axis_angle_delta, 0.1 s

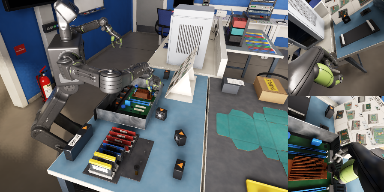R 518 -169 92, 3 1 -100, 82 57 3, 22, tips 11 34 121, 24 72 125, 7 71 126, -10 40 66, -22 39 60. L 350 402 193, 0 0 -100, -96 26 0, 15, tips 15 -26 124, 15 -68 125, 6 -43 74, -10 -40 66, -21 -39 59. Base. Camera 224 -1188 745, 19 81 -56, 98 -21 3

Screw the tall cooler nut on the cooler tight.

right position: -0.6 -0.1 -0.8; rotation: -0.15 0.99 0.01 0.9; gripper: 3.7; thumb: 0.6 -1.2 0.4; index: 0.0 -0.4 0.0; middle: 0.0 -0.6 -0.1; ring: 0.0 0.0 0.0; little: 0.0 0.0 0.0
left position: -0.1 0.0 0.1; rotation: 0.20 -0.97 0.10 0.1; gripper: 1.4; thumb: 0.0 0.1 0.0; index: 0.0 0.0 0.0; middle: 0.0 0.0 -0.1; ring: 0.0 0.0 0.0; little: 0.1 0.0 -0.1
base: 0.0 0.0 0.0
